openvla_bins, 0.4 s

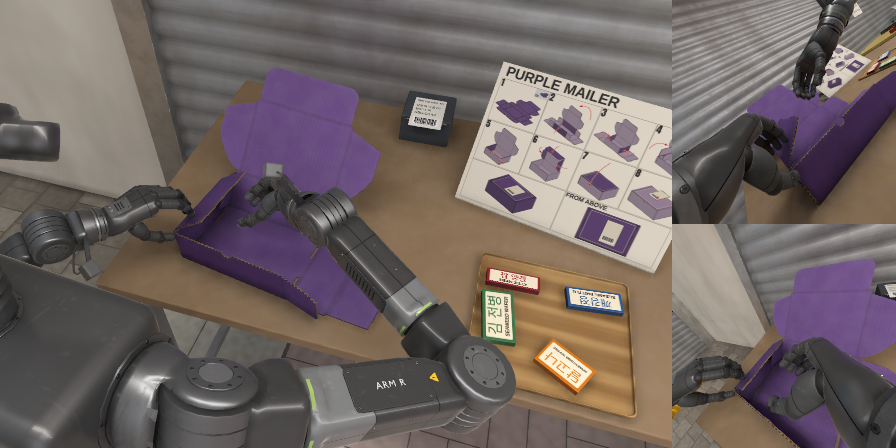R -157 -27 992, -78 34 53, 16 -71 69, 46, tips 15 16 124, 20 77 126, 4 77 126, -12 78 121, -28 80 109. L -300 0 1048, 50 26 82, -63 76 15, 43, tips 16 -18 124, 20 -78 125, 4 -74 125, -12 -70 122, -27 -72 109. Base. Camera 1651, 1 -68 -74

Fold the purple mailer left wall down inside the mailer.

151 57 142 147 150 133 120 128 128 128 128 128 128 128 128 128 128 128 128 128 128 128 128 128 128 128 128 128 110 128 128 128 128 128 128 128 128 128 128 128 128 128 128 128 128 128 128
